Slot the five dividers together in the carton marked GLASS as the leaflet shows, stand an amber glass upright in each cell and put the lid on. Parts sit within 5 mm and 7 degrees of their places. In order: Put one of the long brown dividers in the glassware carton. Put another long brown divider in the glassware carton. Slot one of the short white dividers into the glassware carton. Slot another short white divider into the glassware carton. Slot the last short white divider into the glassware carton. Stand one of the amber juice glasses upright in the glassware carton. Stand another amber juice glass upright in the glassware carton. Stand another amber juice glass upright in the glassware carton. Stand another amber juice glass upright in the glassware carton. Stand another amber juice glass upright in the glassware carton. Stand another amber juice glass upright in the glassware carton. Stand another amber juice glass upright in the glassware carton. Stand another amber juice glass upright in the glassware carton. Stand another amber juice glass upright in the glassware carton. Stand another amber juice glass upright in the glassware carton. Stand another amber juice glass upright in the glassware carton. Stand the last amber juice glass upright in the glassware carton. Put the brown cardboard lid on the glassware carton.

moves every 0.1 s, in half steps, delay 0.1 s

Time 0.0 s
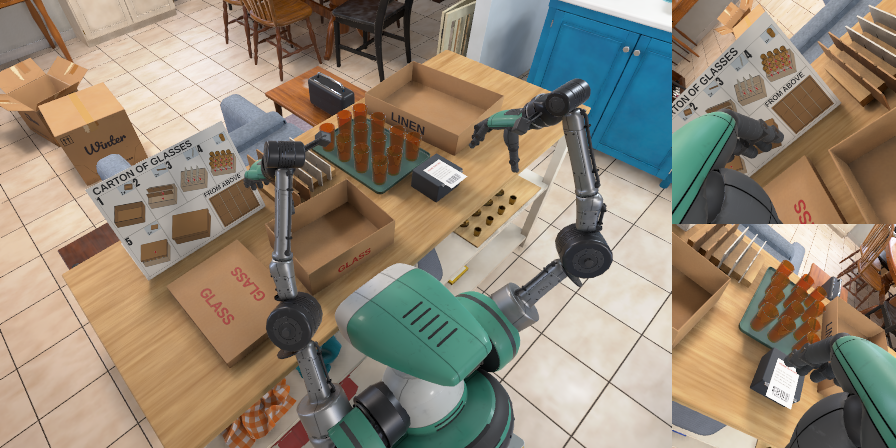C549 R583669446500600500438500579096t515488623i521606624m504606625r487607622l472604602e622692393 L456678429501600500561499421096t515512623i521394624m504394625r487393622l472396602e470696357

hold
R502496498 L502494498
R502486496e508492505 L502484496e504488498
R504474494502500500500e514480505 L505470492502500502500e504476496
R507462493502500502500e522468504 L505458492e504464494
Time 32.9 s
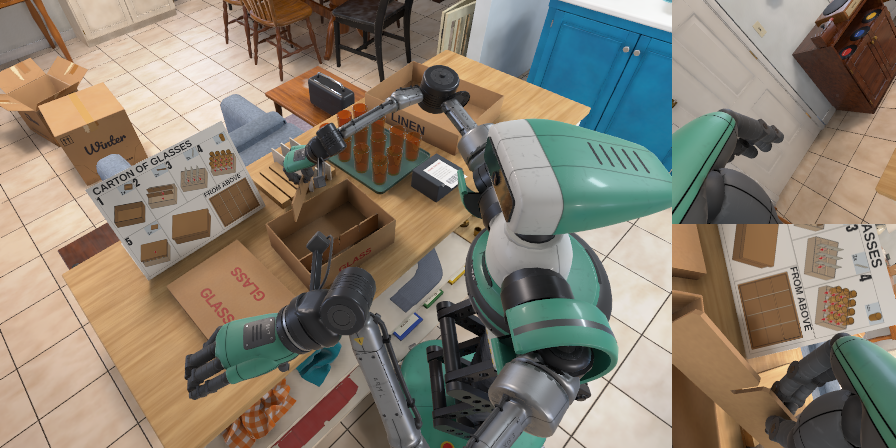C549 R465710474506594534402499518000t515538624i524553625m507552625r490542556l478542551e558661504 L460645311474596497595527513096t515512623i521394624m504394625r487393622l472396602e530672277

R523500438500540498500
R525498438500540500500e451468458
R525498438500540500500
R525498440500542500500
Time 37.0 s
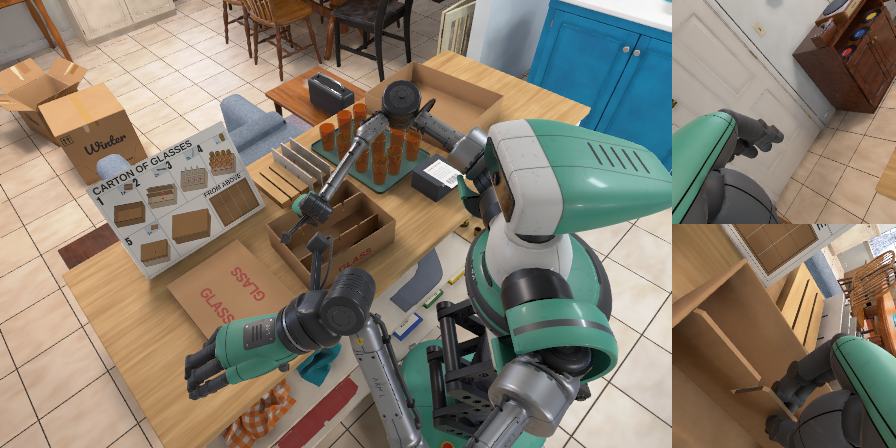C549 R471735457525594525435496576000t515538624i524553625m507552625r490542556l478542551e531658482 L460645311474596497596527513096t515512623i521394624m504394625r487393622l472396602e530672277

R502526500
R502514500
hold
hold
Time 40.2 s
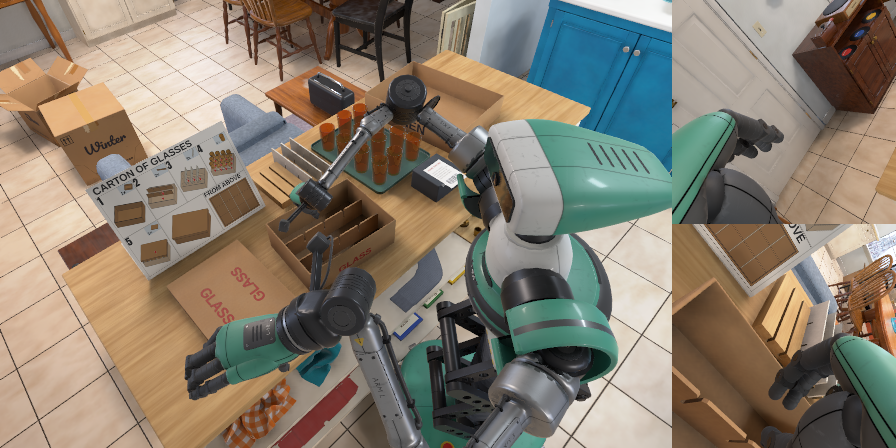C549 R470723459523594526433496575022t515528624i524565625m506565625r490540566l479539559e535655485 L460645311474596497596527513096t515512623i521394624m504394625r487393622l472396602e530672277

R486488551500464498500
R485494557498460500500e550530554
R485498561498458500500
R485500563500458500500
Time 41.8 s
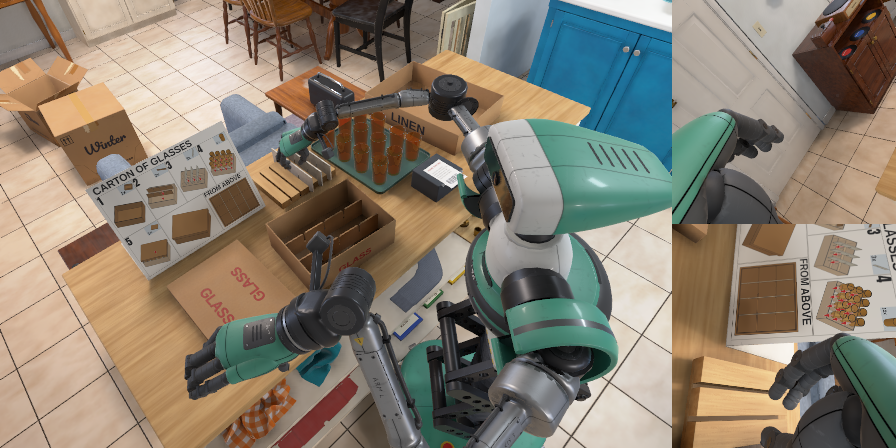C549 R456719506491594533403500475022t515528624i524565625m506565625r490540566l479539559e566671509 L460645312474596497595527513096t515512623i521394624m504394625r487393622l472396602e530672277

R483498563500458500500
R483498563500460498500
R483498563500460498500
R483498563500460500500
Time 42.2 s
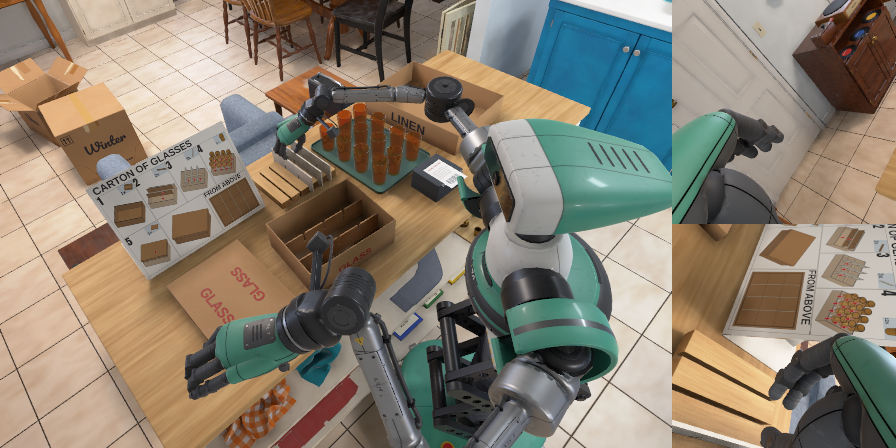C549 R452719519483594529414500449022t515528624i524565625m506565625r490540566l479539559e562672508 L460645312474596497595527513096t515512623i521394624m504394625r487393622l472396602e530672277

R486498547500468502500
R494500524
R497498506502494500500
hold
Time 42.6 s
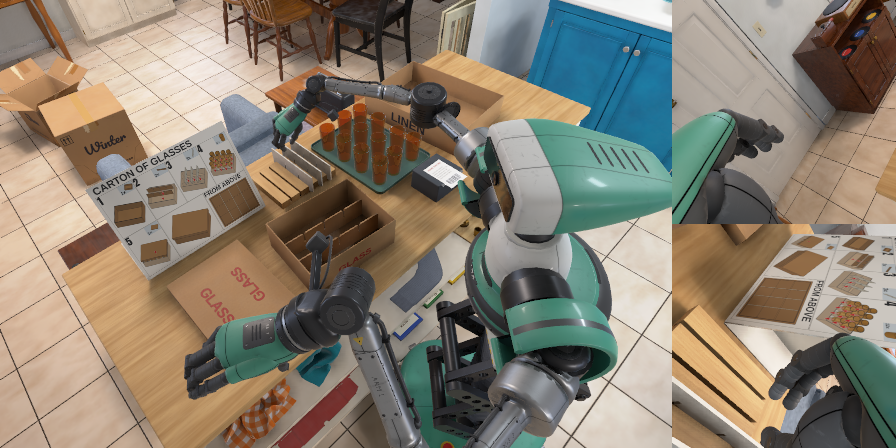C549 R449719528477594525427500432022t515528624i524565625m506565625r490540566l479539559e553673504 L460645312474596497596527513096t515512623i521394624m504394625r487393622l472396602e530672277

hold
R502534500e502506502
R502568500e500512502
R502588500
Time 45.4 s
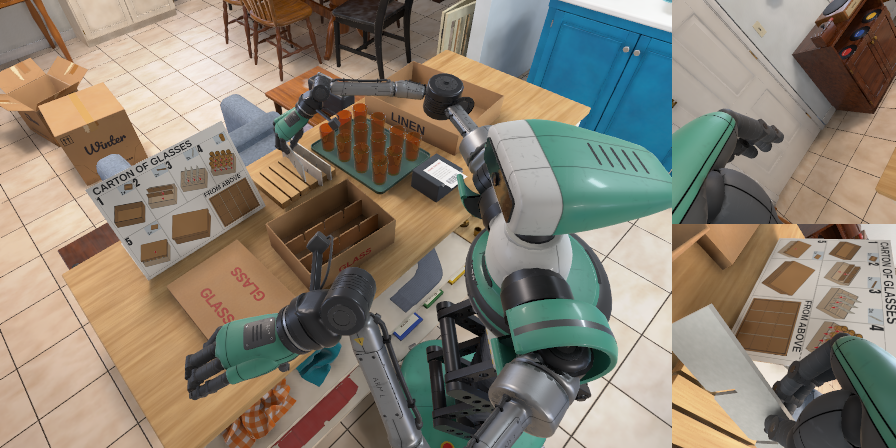C549 R453710509481594529417500445000t516538624i523553625m508551625r491541558l479540552e563669508 L460645311474596497596527513096t515512623i521394624m504394625r487393622l472396602e530672277

R518498385498528498500e502484498
R518496385498528498500r500501499e489480493
R520500385500530498500e475478488
R520498385500530500500e463472481
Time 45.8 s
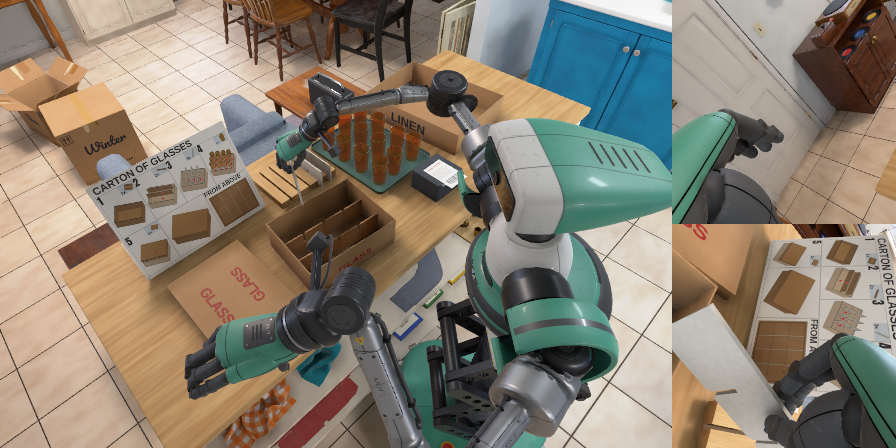C549 R457710486487594532408500462000t516538624i523553625m508551625r490542557l478541552e564667508 L460645312474596497595527513096t515512623i521394624m504394625r487393622l472396602e530672277

R518496385500528500500e454466474
R519498395500526500500e452464470
R516498407498524500500e451466466
R512500435498518500500
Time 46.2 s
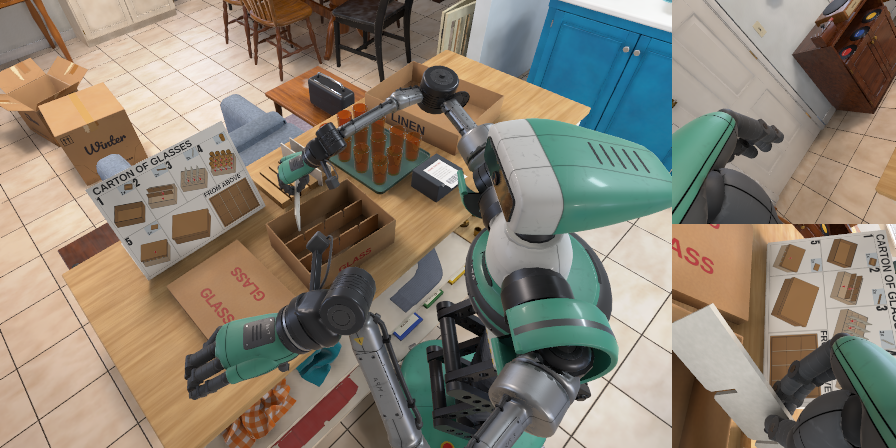C549 R461709464494594534402500481000t516538624i523553625m508551625r490542556l478541551e556660503 L460645311474596497595527513096t515512623i521394624m504394625r487393622l472396602e530672277

R505500468t500518493i499492497m497489494r500501499
R503500494
hold
hold
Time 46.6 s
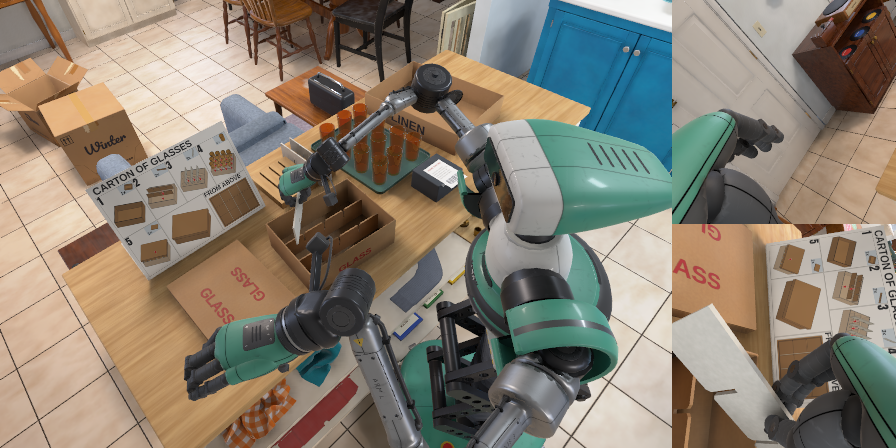C549 R462709455496594534401500489000t516538624i524553625m508551625r490543556l478541551e551657500 L460645311474596497596527513096t515512623i521394624m504394625r487393622l472396602e530672277

B499499501
B495497504
B488492510
B479485518
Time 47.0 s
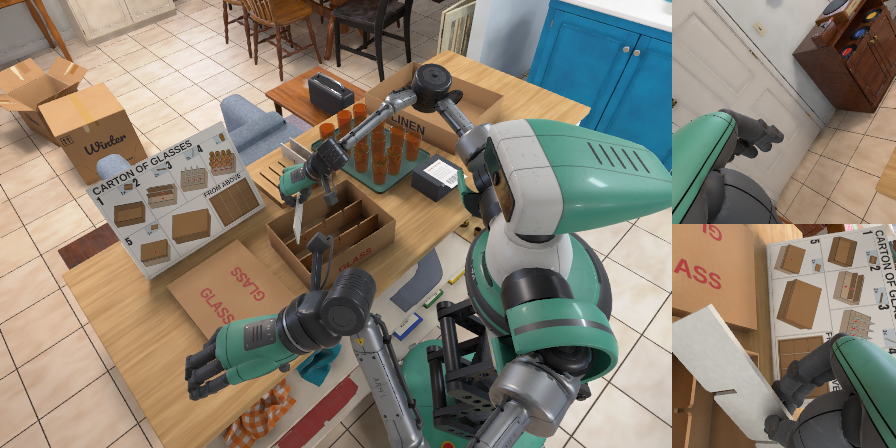C549 R463710455496594534401500488000t516538624i524553625m508551625r490543556l478541551e552657500 L461645311474596497595526513096t515512623i521394624m504394625r487393622l472396602e531672277

R508496503 B471478525
B463473531
B458470535
B455467539
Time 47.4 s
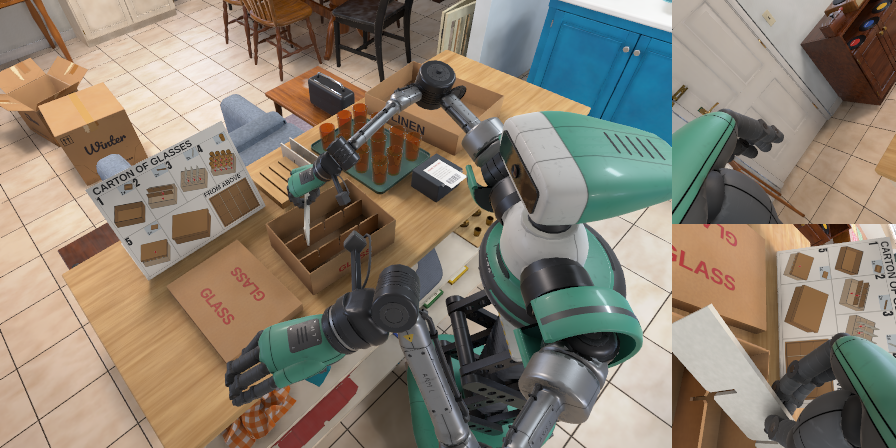C549 R469709454494594533402500482000t516538624i524553625m508551625r490543556l478541551e555657504 L477645310474596495594526520096t515512623i521394624m504394625r487393622l472396602e549672281

B455466540
B455466539
B457469536
B462472533
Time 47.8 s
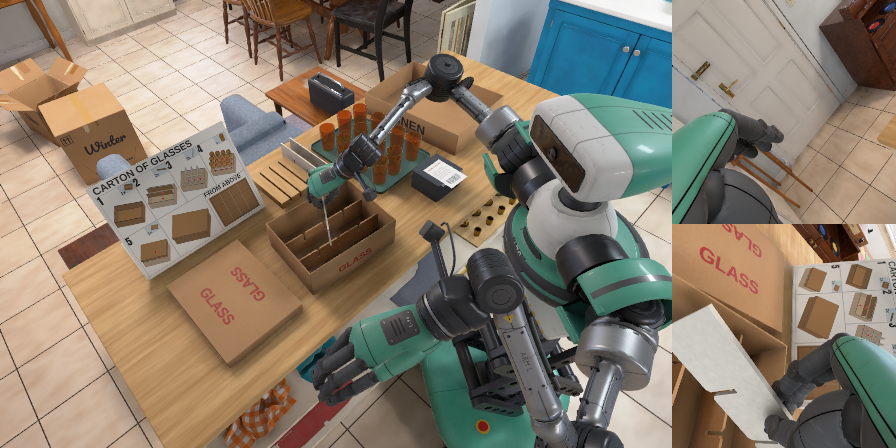C549 R481709453490594532404500471000t516538624i524553625m508551625r490543556l478541551e561657512 L504645311474596492592527530096t515512623i521394624m504394625r487393622l472396602e579672290

B469477527
B476483520
B485490513
hold
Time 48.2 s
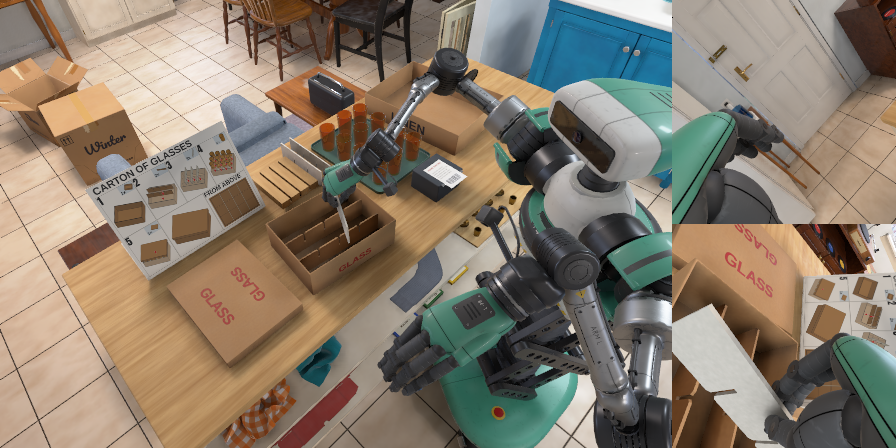C549 R490709454488594531407500464000t516538624i524553625m508551625r490543556l478541551e564657519 L524645314475596490589527537096t515512623i521394624m504394625r487393622l472396602e600672298

Ri498493497m497488493
hold
hold
hold
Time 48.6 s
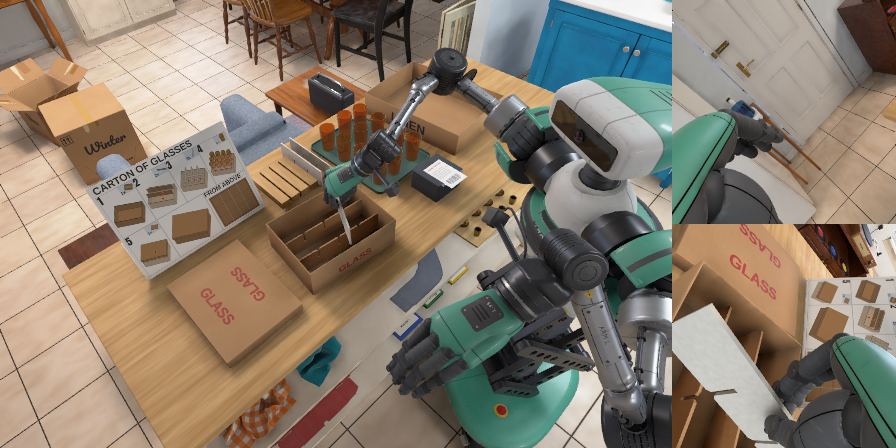C549 R490710452488594531407500463000t516538624i524553625m509551625r490543556l478541551e564657519 L525645313476596490589526538096t515512623i521394624m504394625r487393622l472396602e602672299

hold
hold
hold
R478512504502488504500
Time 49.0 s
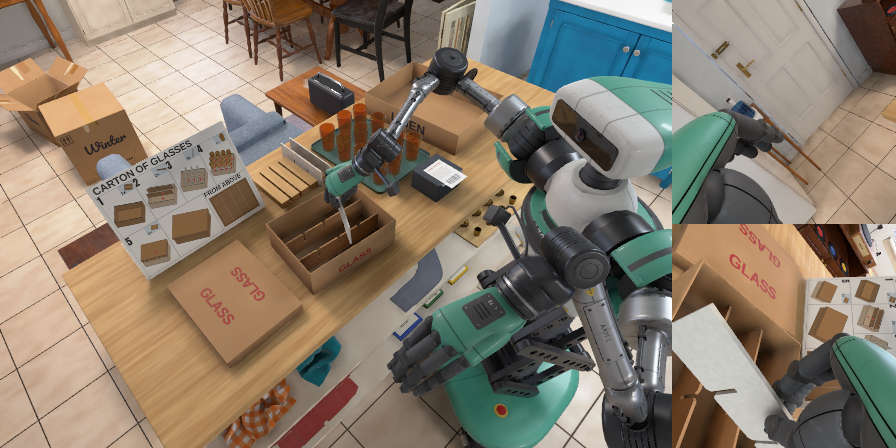C549 R491709453487594531407500463000t516538624i524553625m509551625r490543556l478541551e565657519 L526645314475596490589527538096t515512623i521394624m504394625r487393622l472396602e602672299

R461524509501478508500
R463536511501480508500
R477538508499486506500
R490536503500490504500
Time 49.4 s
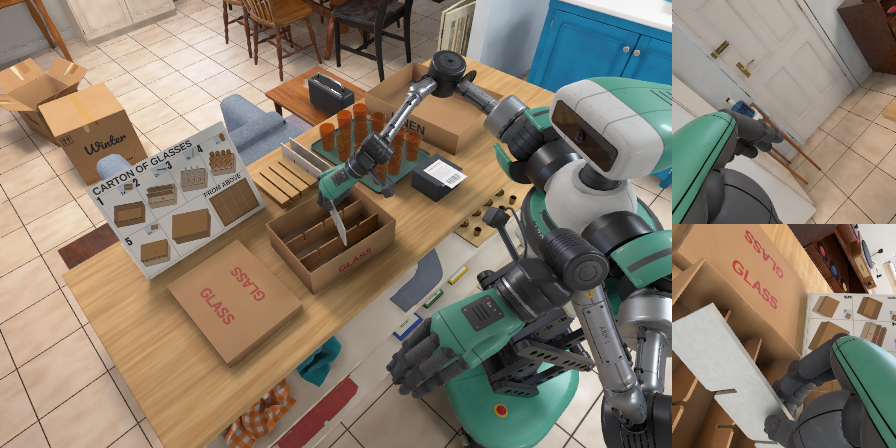C549 R485713454481593531412497453000t516538624i524553625m509551625r490543556l478541551e564660520 L526645314475596490589527538096t515512623i521394624m504394625r487393622l472396602e602672299

R498530500500490502500
R502522498500482500500
R502514500498472500500
R502510502498466500500
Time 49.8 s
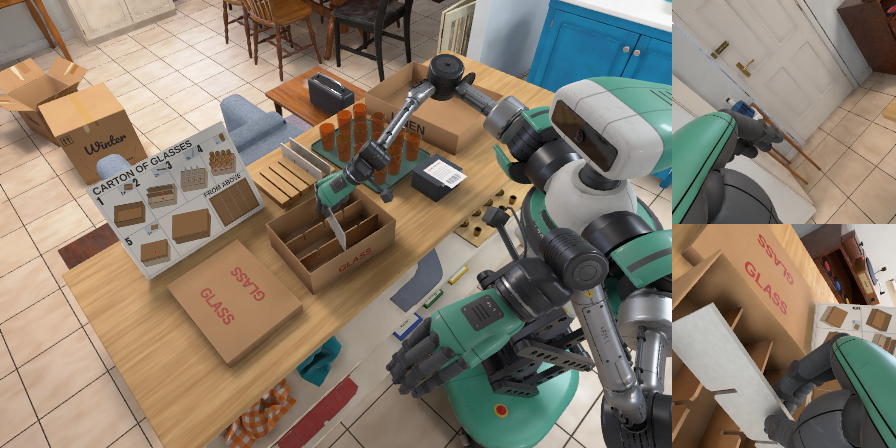C549 R483720454477593529416496446000t516538624i524553625m509551625r490543556l478541551e565663521 L526645314475596490589527538096t515512623i521394624m504394625r487393622l472396602e602672299

R502510502500466500500e517510517
R502508502500478500500e509504509
R500504500e506498504
R500508500
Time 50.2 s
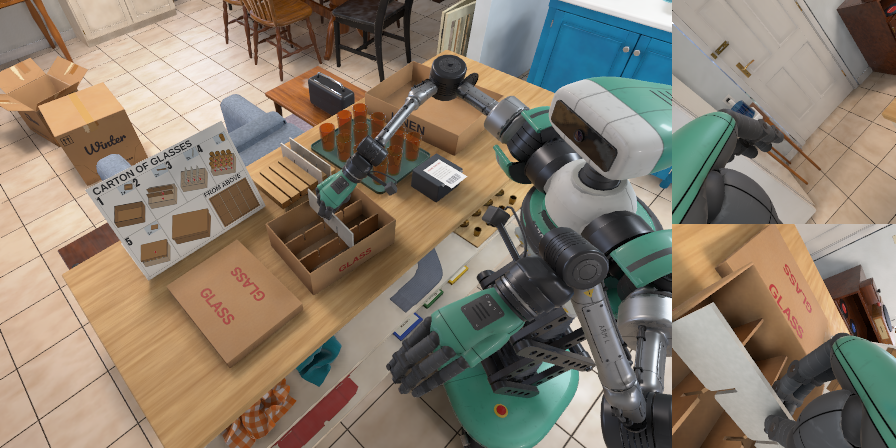C549 R483722454472593523429496429000t516538624i524553625m509551625r490543556l478541551e567665524 L526645314475596490589527538096t515512623i521394624m504394625r487393622l472396602e602672299

R500520500
R502528500
R500528500
R502528500
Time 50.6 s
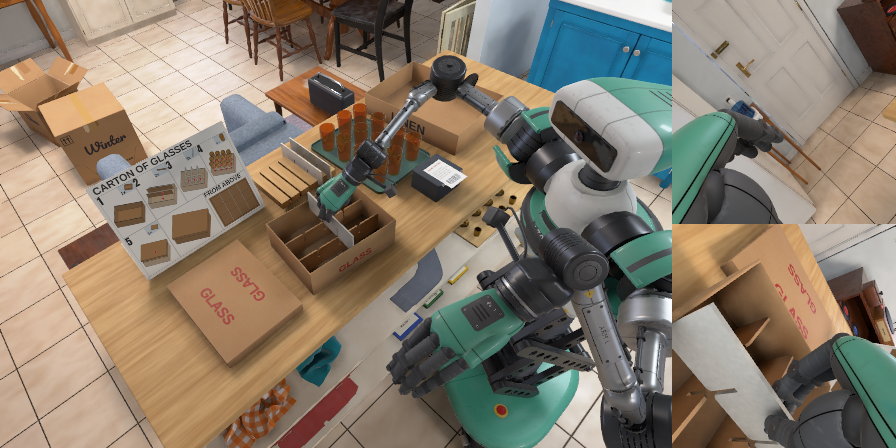C549 R483725454471593523430496429000t516538624i524553625m509551625r490543556l478541551e567666524 L526645314475596490589527538096t515512623i521394624m504394625r487393622l472396602e602672299

R500528500
R502518500500498500500
hold
R500500500
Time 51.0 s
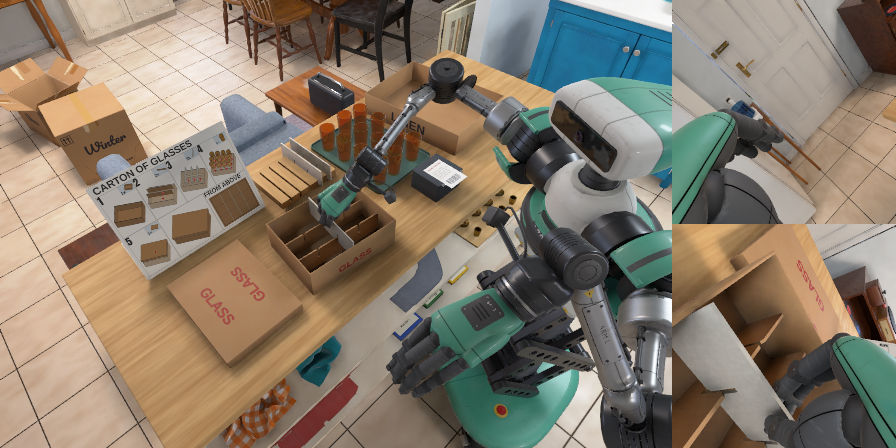C549 R483731454471593523430496429000t516538624i524553625m509551625r490543556l478541551e566667524 L526645314475596490589527538096t515512623i521394624m504394625r487393622l472396602e602672299

hold
hold
hold
R500504500
R500510500
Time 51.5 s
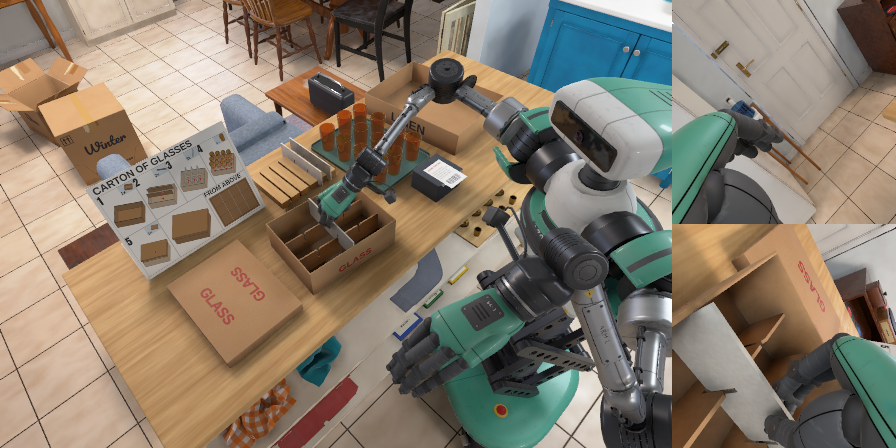C549 R483731454471593523430496429000t516538624i524553625m509551625r490543556l478541551e566667524 L526645314475596490589527538096t515512623i521394624m504394625r487393622l472396602e602672299

R500518500500498500500
R500524500e498518502 Le500502500
R500532500
R500536500
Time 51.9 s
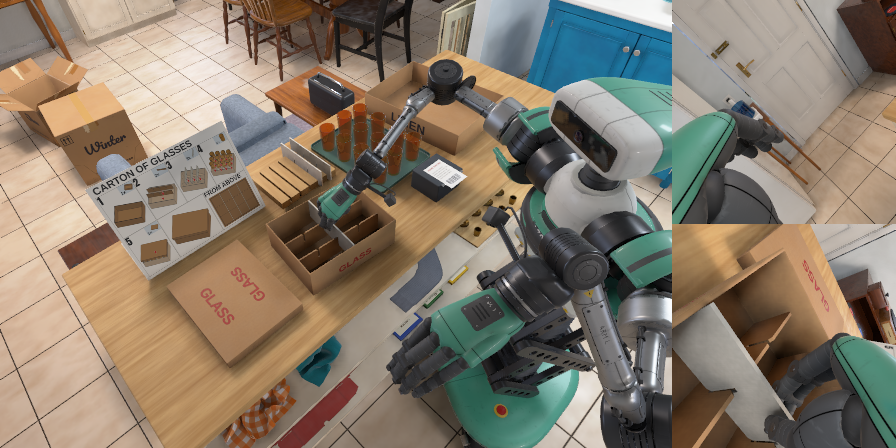C549 R483734454471593523431496428000t516538624i524553625m509551625r490543556l478541551e566669524 L526645314475596490589527538096t515512623i521394624m504394625r487393622l472396602e602672299

R500534500
R502528500
R502516500
R500506500
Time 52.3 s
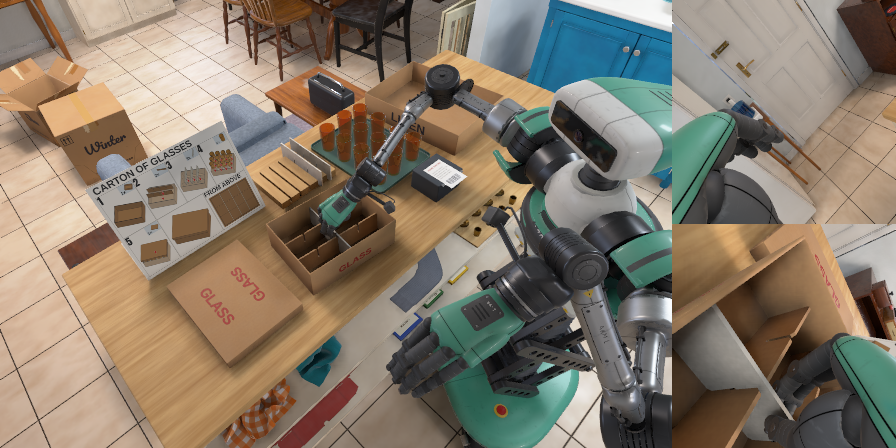C549 R483741454471593523431496428000t516538624i524553625m509551625r490543556l478541551e565672524 L526645314475596490589527538096t515512623i521394624m504394625r487393622l472396602e602672299

hold
hold
R500500500t500510497i499496499m498493497
R500498500t501500500i500499500m500499500
Rt500499500i500501500m500501500
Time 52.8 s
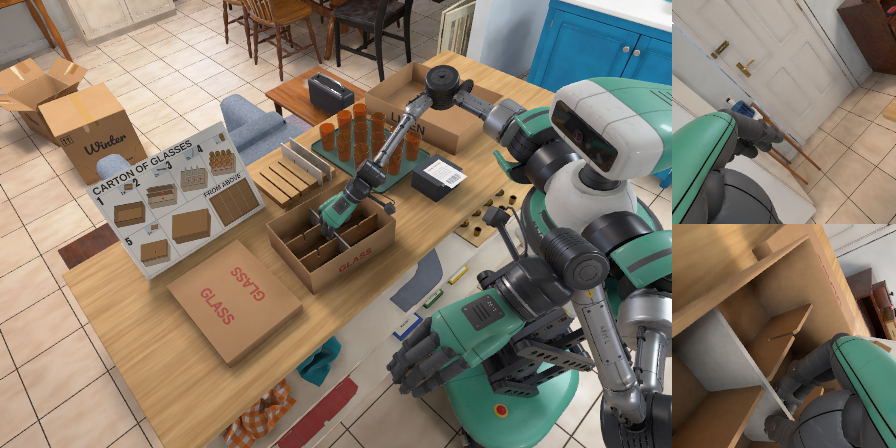C549 R483741454471593523431496428000t516538624i524554625m508551625r490543556l478541551e565672523 L526645314475596490589527538096t515512623i521394624m504394625r487393622l472396602e602672299

R500498500t500499500i500502500m500502500
R500496500t499499499i500503499m500502499
R500490500t500498499m500503499
R500470500t499491500i500508500m501512499r500498504l500499502
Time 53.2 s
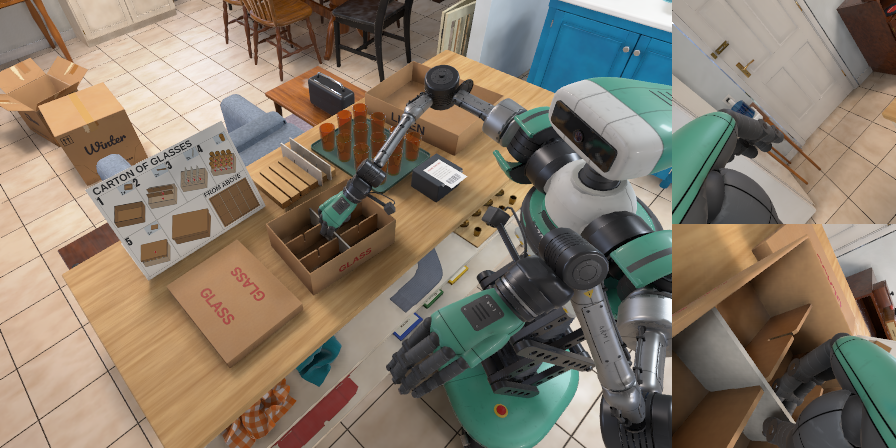C549 R483741454471593523431496428003t516536624i524556625m509553626r490543556l478541551e565672523 L526645314475596490589527538096t515512623i521394624m504394625r487393622l472396602e602672299

R500446500i500509501m499512500r500499504l500498505
R498420502t499495501r500498507
R495408512m498503500e517476510
R486418541500502498500r500499505l500500502e525480516
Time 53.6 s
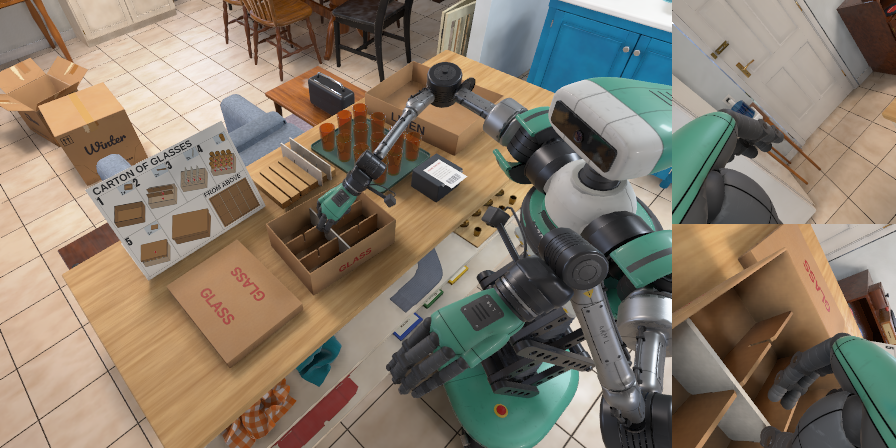C549 R483732454471593523431496428022t515528624i524564625m508565625r490541561l478540555e566670525 L526645314475596490589527538096t515512623i521394624m504394625r487393622l472396602e602672299

R476444572m499500500r500500502e530494523
R470474596r500500502l501500502e530510525
R465488601500502498500e528514522
R465498605l501500502e523510516
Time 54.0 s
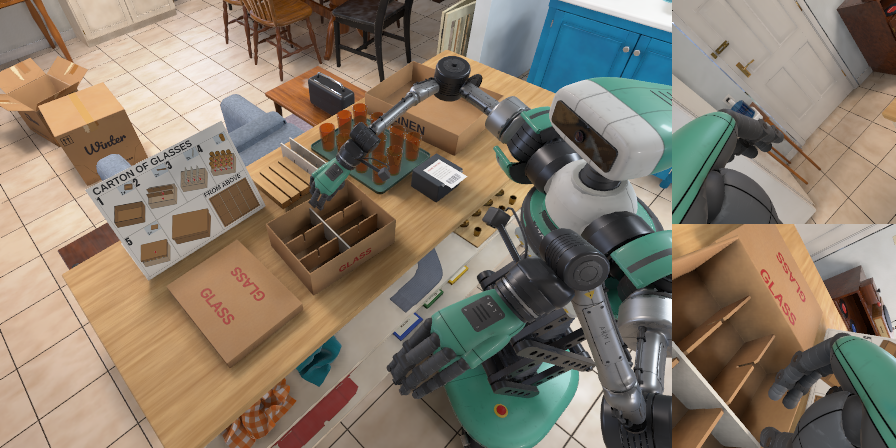C549 R479719466472593523430496428022t515528625i524565626m507566625r490540565l478539558e572669529 L526645313475596490589527538096t515512623i521394624m504394625r487393622l472396602e602672299

R465498603500502498500
R465496605
R467498604502502498500
R467498606
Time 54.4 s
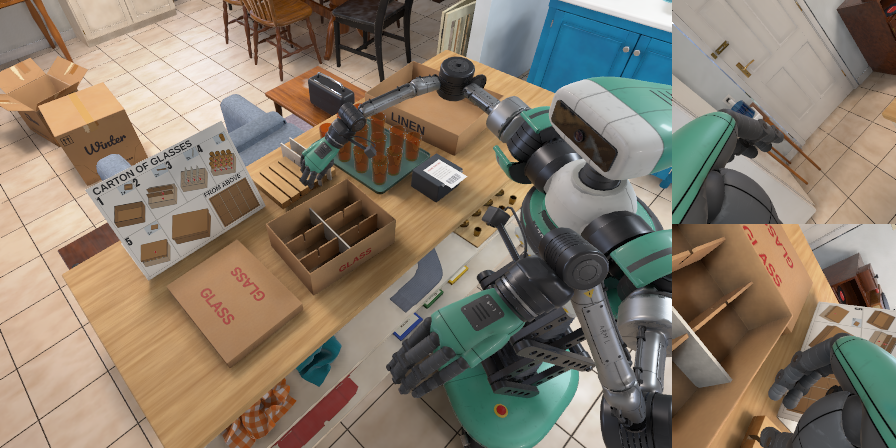C549 R472719487474594523429497429022t515528625i524565626m507566625r490540566l479539559e575671531 L526645314475596490589527538096t515512623i521394624m504394625r487393622l472396602e602672299

R465498605502502498500
R465498605
R465498603500502498500
R465498603e471494482
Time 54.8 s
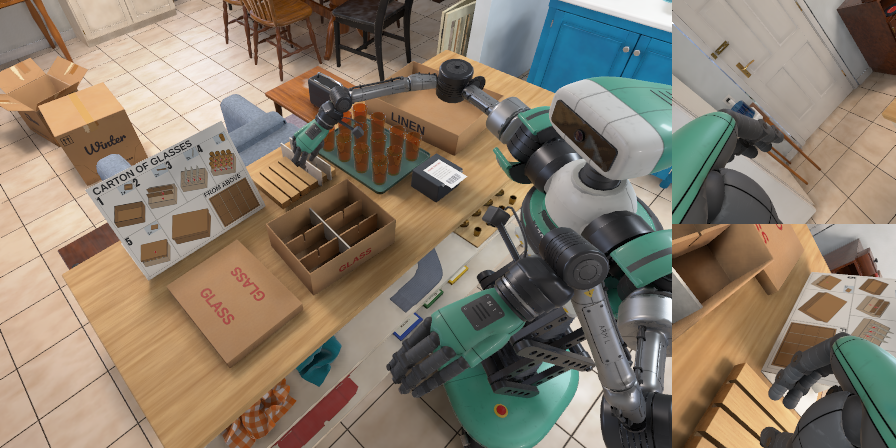C549 R465719509475594524429499430022t515528625i524565626m507566625r490540566l479539559e574672531 L526645314475596490589527538096t515512623i521394624m504394625r487393622l472396602e602672299

R465496601502502500500
R470496592
R475498576502502500500
R486498545
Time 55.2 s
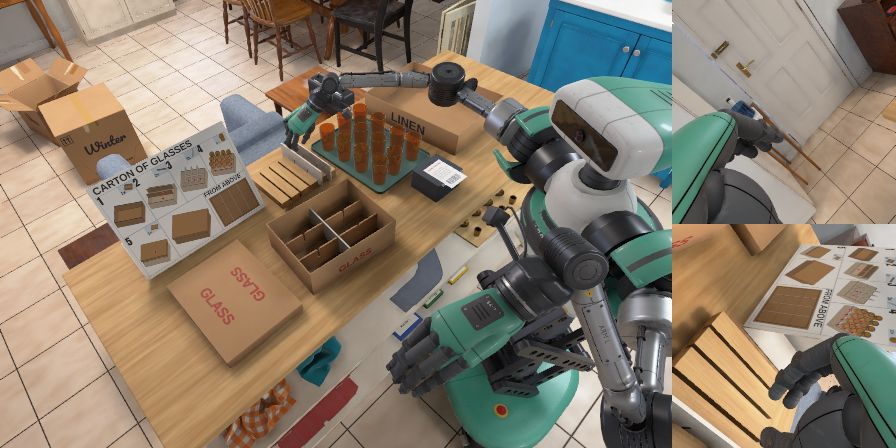C549 R458718529476594524428499431022t515528625i524565626m507566625r490540566l479539559e567672526 L526645314475596490589527538096t515512623i521394624m504394625r487393622l472396602e602672299

R494498518
hold
hold
hold
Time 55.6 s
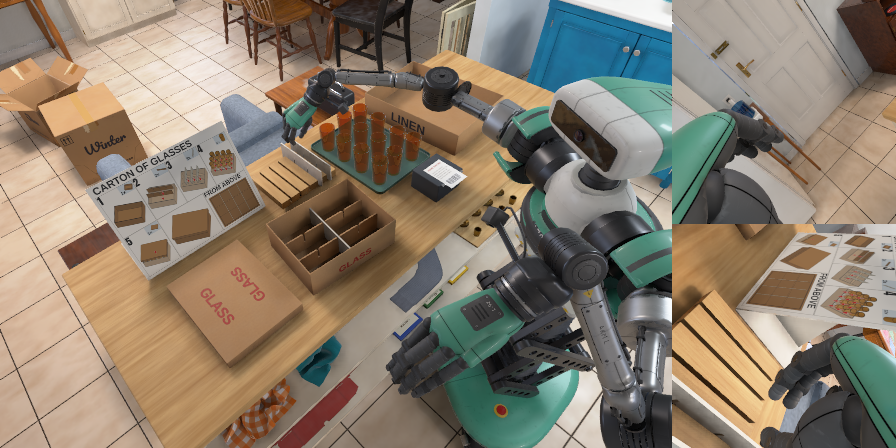C549 R456718535476594524428499431022t515528625i524565626m507566625r490540566l479539559e564673522 L526645314475596490589527538096t515512623i521394624m504394625r487393622l472396602e602672299

hold
R500534500
R502568500500502498500
R504590500
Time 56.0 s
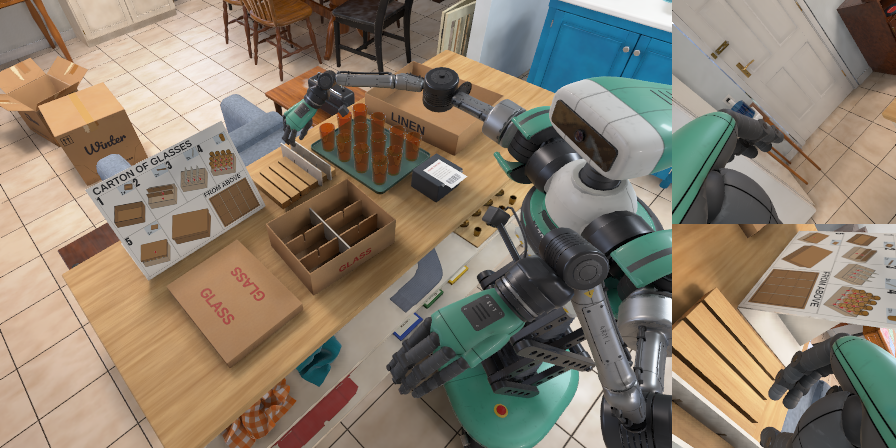C549 R456722535476594525427500431022t515528625i524565626m507566625r490540566l479539559e564673523 L526645314475596490589527538096t515512623i521394624m504394625r487393622l472396602e602672299

R502586500t500504500i500497500m500498501
R500572500t500506500i500494500m500496501
R500552500t500506500m500495500e495516494
R502528500t500506500i500494500m500494500e498506498
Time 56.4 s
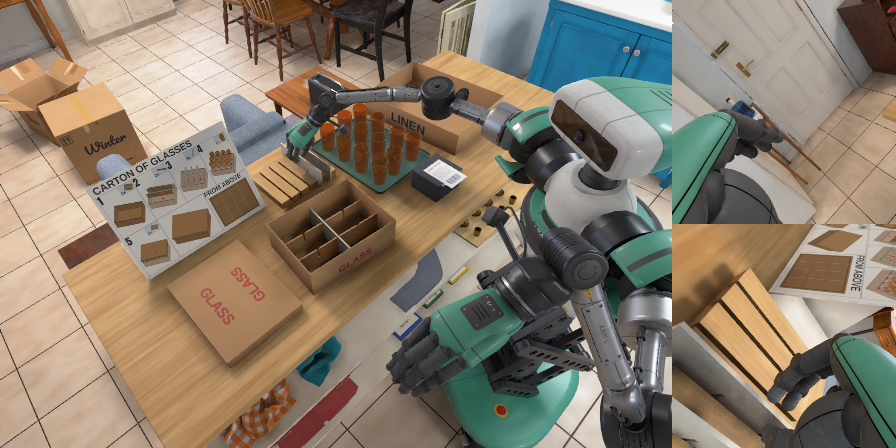C549 R456738535477594525427500432015t515532625i524561626m507563626r490540566l479539559e563680522 L526645314475596490589527538096t515512623i521394624m504394625r487393622l472396602e602672299

Rt500505500i500494500m500494500
Rt500505500i500494500m500494500
R500498500t500505500i500494500m500494500
Ri500497499m500494499
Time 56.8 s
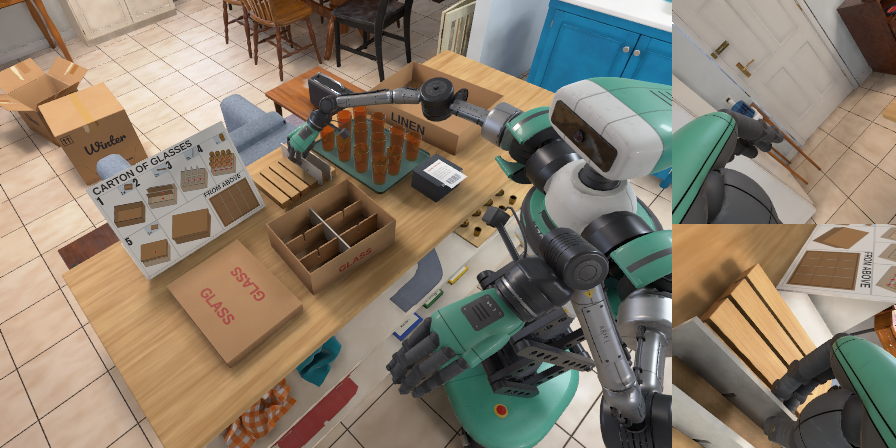C549 R456741535477594525427500432002t515538625i524555626m507556626r490540566l479539559e562680522 L526645314475596490589527538096t515512623i521394624m504394625r487393622l472396602e602672299

Rt500508497i499495498m499497498r500500499l500500499
R500498500t501516493i498493496m499495496r500500497l500500497
R500490500t502522491i497490496m499492495
R500476500t502520492r500500497l501500497
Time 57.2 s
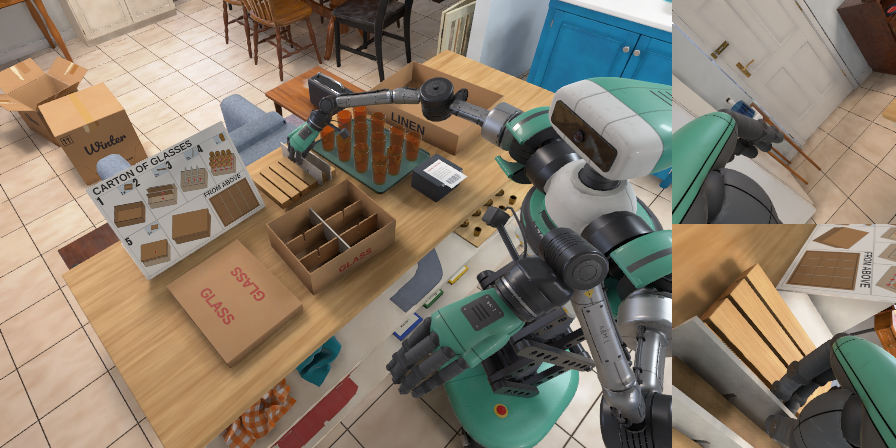C549 R456741535477594525427500432000t515540624i524554625m506554625r490540564l479539558e562680522 L526645314475596490589527538096t515512623i521394624m504394625r487393622l472396602e602672299

R500460500i497489496r500500497l501501498
R500442500l501501498
R500422500r500500497l500500498
R500404498
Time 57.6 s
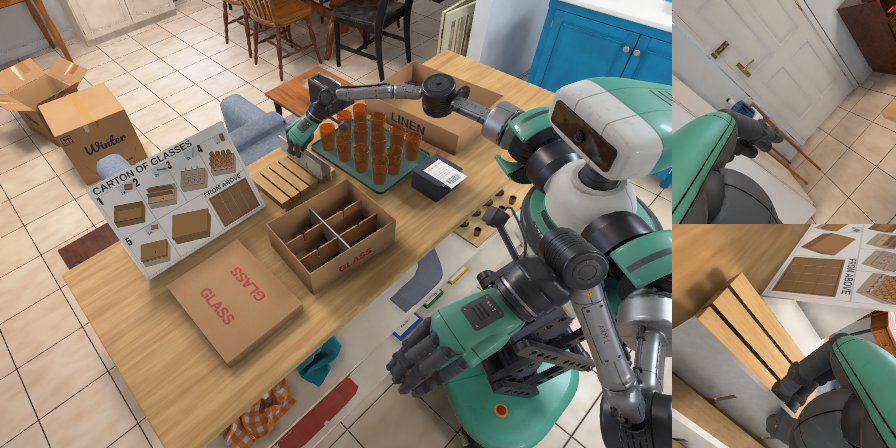C549 R456732535477594525427500432000t515540624i523553626m506554625r490540561l479540555e563678523 L526645314475596490589527538096t515512623i521394624m504394625r487393622l472396602e602672299

R503400484500502500500r500501497l500500498e511460507
R507408460500504500500e521458514
R514432431500508500500e531464519
R520464407500510500500r499501498l500501499e530478523
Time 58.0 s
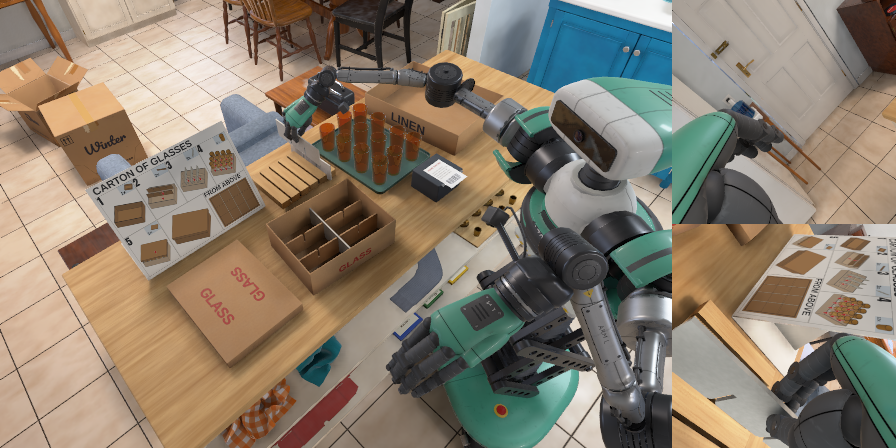C549 R457713530477594525426500433000t515540624i523553626m506554625r491541558l479540553e566671524 L526645314475596490589527538096t515512623i521394624m504394625r487393622l472396602e602672299

R523490394500512498500
R523498390500514500500
R521498389500514500500r500502499l500501499
R523498390498512500500
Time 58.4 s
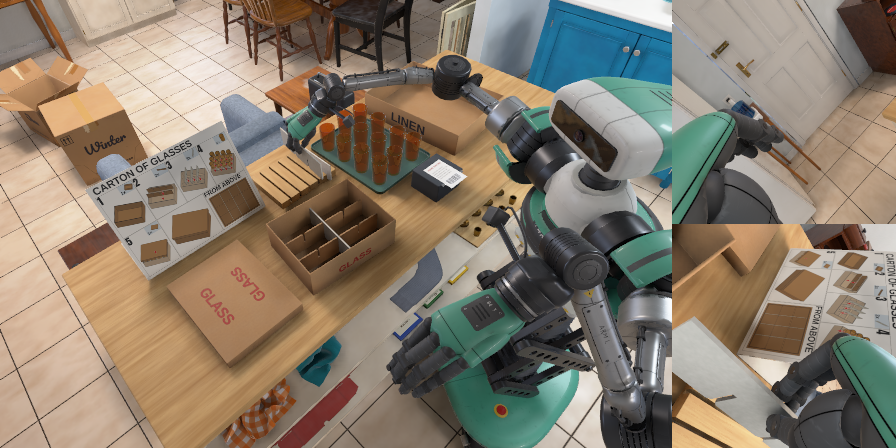C549 R462710509479594528420500440000t515540624i523553626m506554625r490542556l478541552e571667528 L526645314475596490589527538096t515512623i521394624m504394625r487393622l472396602e602672299

R524498388498512498500
R523498390498512500500e483478483
R523498390500514500500e478474476
R523498390500514500500e474470470
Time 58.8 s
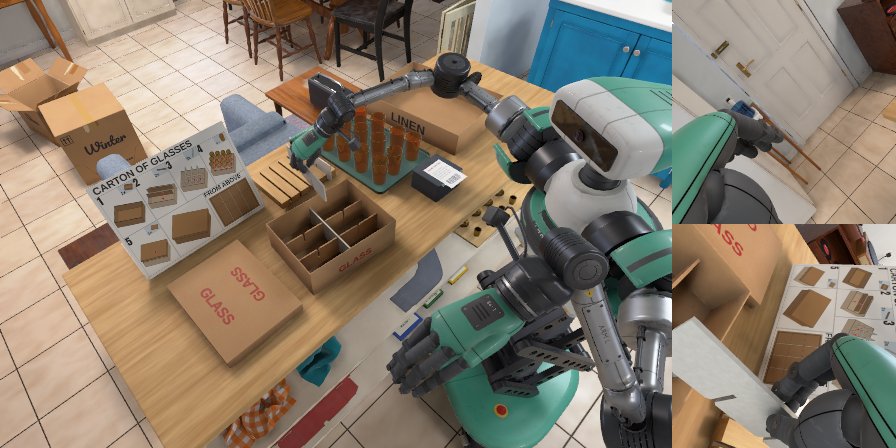C549 R466710487482594529415500447000t515540624i523553626m506554625r490543556l478542551e570665526 L526645314475596490589527538096t515512623i521394624m504394625r487393622l472396602e602672299

R523498390500512500500e467470461
R523498390500512500500
R523498390500514498500
R523500390498514498500
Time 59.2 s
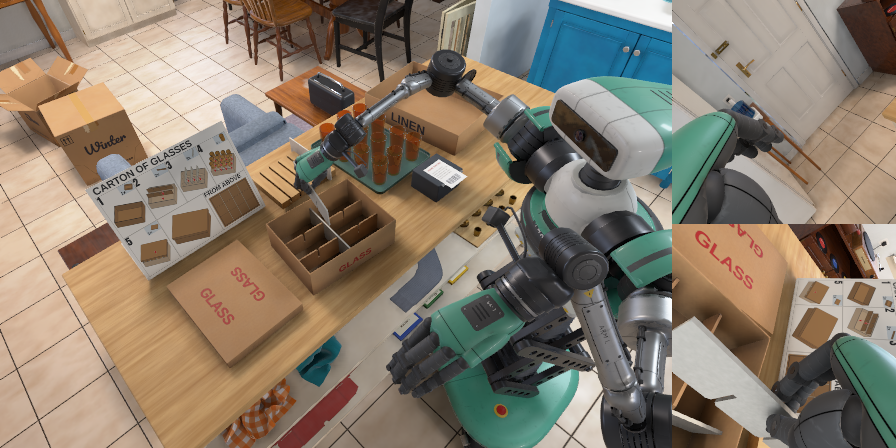C549 R471709464485594531411500455000t515540624i523553626m506554625r490543556l478542551e564659519 L526645314475596490589527538096t515512623i521394624m504394625r487393622l472396602e602672299

R521498395498512500500e463470437
R518498409500510500500e469472439
R513498437500508500500e478484456
R507498468
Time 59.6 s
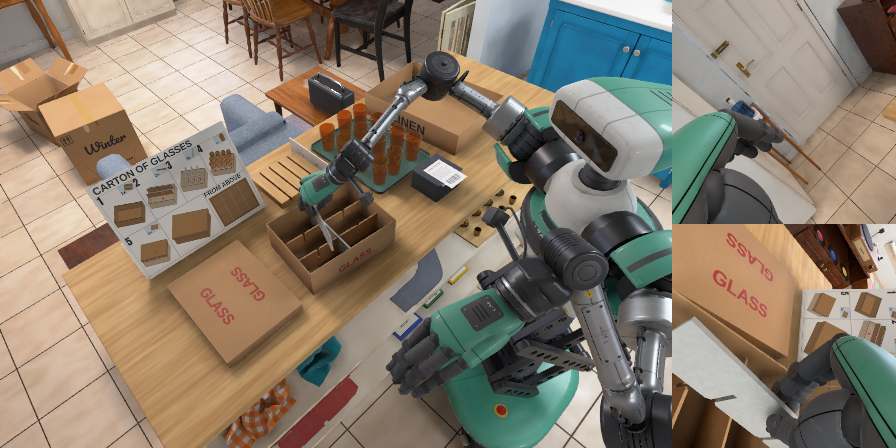C549 R476709445488594532407501463000t515540624i523553626m506554625r490543556l478542551e557653507 L526645314475596490589527538096t515512623i521394624m504394625r487393622l472396602e602672299

hold
hold
hold
hold
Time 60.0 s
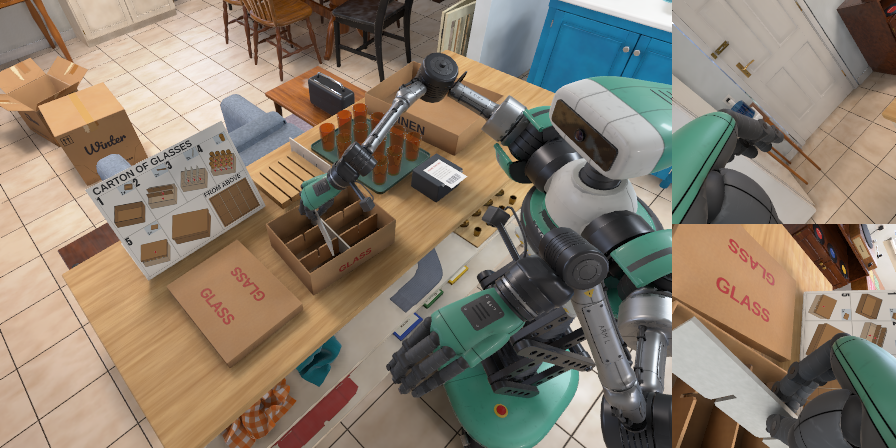C549 R476709443488594532407501464000t515540624i523553626m506554625r490543556l478542551e555653504 L526645314475596490589527538096t515512623i521394624m504394625r487393622l472396602e602672299

hold
R480512504496500506500
R461526509491502509500
R461540511491502509500
R475542506494500505500
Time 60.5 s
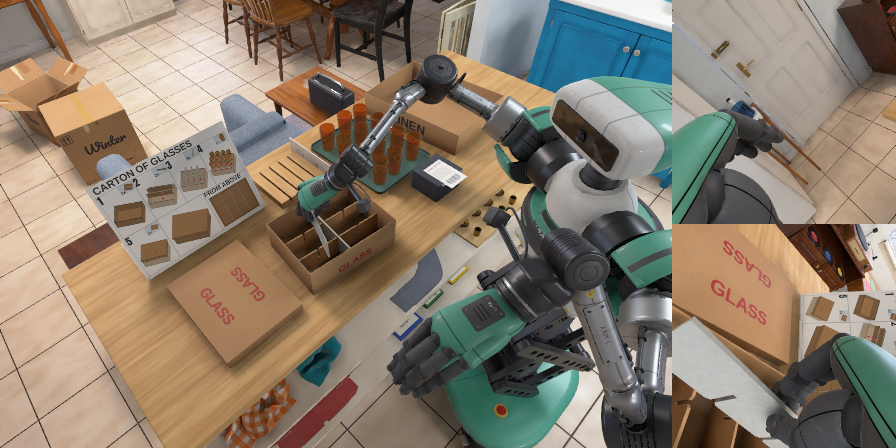C549 R472712443486595529407497464000t515540624i523553626m506554625r490543556l478542551e554655504 L526645313475596490589527538096t515512623i521394624m504394625r487393622l472396602e602672299

R492536501496496504500
R500528500498492502500
R502520500500482500500
R502514502500472500500e510504519
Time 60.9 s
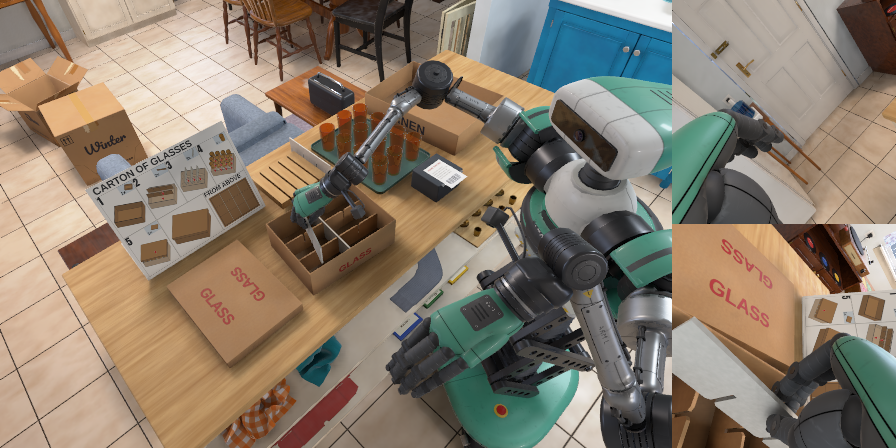C549 R469719443483595526408493462000t515540624i523553626m506554625r490543556l478542551e553659505 L526645314475596490589527538096t515512623i521394624m504394625r487393622l472396602e602672299

R502512502500464502500
R502510502500466502500
R502508502500478500500
hold
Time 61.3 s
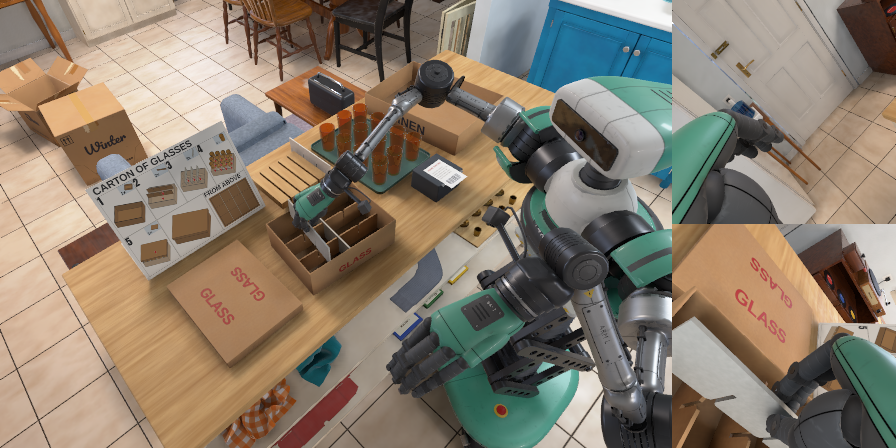C549 R469722444477595522418493443000t515540624i523553626m506554625r490543556l478542551e555660509 L526645314475596490589527538096t515512623i521394624m504394625r487393622l472396602e602672299

R500510500
R500520498
R502528498
R500528500
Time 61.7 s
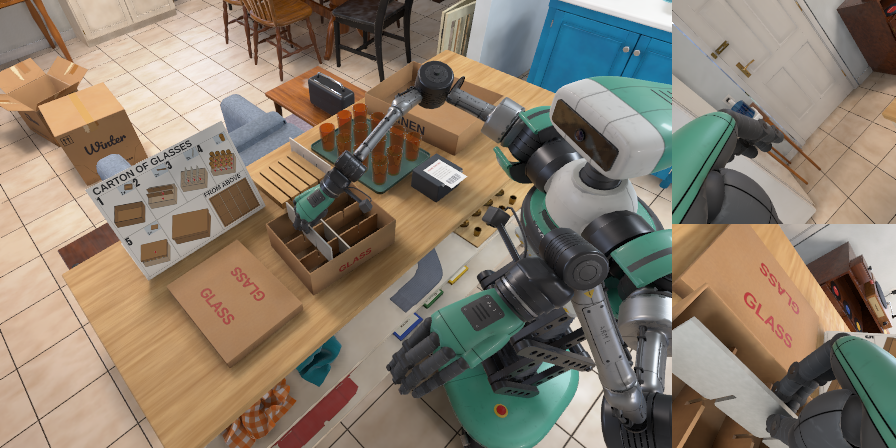C549 R469724444476595521420493440000t515540624i523553626m506554625r490543556l478542551e555662510 L526645314475596490589527538096t515512623i521394624m504394625r487393622l472396602e602672299

R500528500
R500528500
R502518500
hold
